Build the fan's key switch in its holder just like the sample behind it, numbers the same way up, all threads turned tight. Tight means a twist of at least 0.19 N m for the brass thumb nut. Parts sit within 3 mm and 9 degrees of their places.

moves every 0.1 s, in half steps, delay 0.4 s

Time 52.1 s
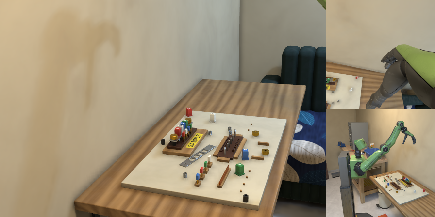C520 R561509633500600500427500569091t515488623i519606624m504583622r487591622e615521595

Rm501499495r500500494
hold
Rm500500497
hold
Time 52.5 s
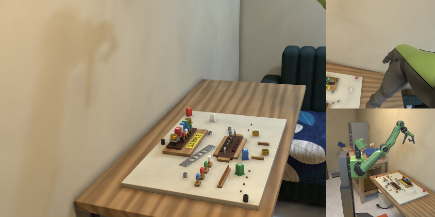C520 R561509633500600500427500569072t515488623i515605624m506544579r490540570e615521595

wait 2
B500500503
B500500509
B500500516
B500500524
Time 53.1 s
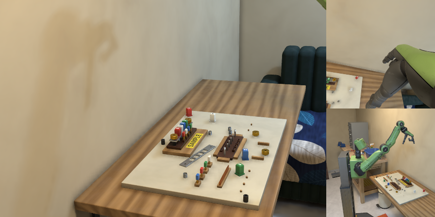C520 R561509632500600500427500569072t515488623i515605624m506544574r490540566e615521595

R501506496 B500500531
B500500539
B500500545
B500500550
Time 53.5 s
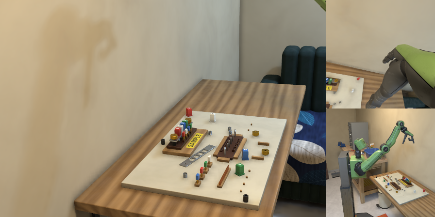C520 R557509630500600500425500566072t515488623i515605624m506544574r490540566e613521594

R500506497 B500500555
B500500561
B500500567
B500500571
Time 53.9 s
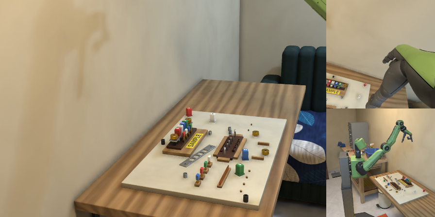C520 R544509617500600500418500557072t515488623i515605624m506544574r490540566e604521589

B500500575
R505506497 B500500578
B500500581
R503506496 B500500582
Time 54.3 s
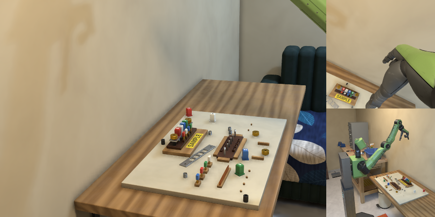C520 R525509595500600500409500541072t515488623i515605624m506544574r490540566e591521579

B500500584
B500500585
B500500585
B500500585
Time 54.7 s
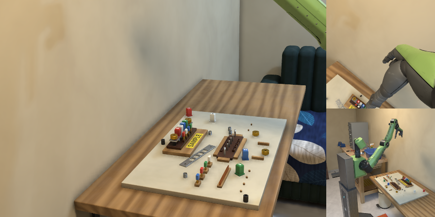C520 R510509563500600500402500518072t515488623i515605624m506544574r490540566e577521564

B500500583
B500500581
B500500580
B500500576
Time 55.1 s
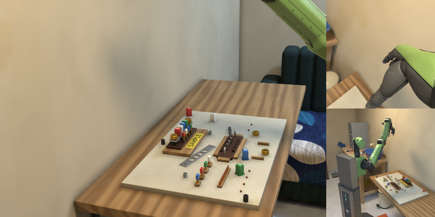C520 R501509526500600500400500493072t515488623i515605624m506544574r490540566e567521543

B500500572
B500500568
B500500562
R503506503 B500500557
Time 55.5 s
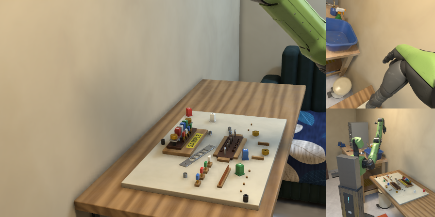C520 R503509489500600500405500469072t515488623i515605624m506544574r490540566e562521522

R503506505 B500500552
B500500546
B500500539
B500500532
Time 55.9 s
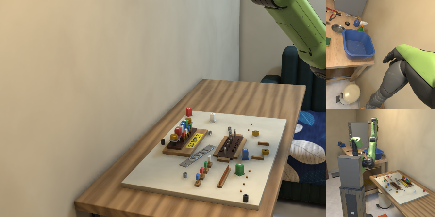C520 R510509461500600500413500451072t515488623i515605624m506544574r490540566e562521504

B500500525
R502506505 B500500518
R499506506 B500500510
B499500502
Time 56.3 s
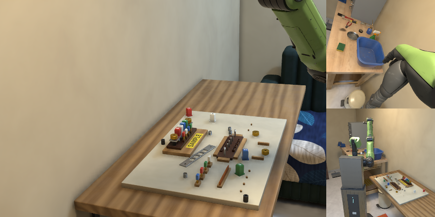C520 R518509443500600500420500440072t515488623i515605624m506544574r490540566e564521491

B496500490
B491500476
B485501460
R506504510 B479501447
